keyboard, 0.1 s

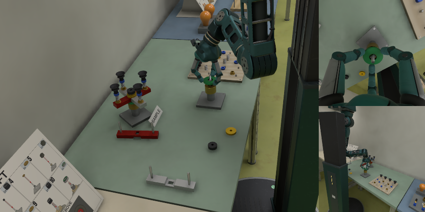R 102 766 1199, 0 100 0, 100 0 3, 49, tips 0 -29 152, 29 17 152, -31 18 152. Base. Camera 877, -7 59 81, 99 12 0

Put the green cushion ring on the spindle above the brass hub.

> f4 x15
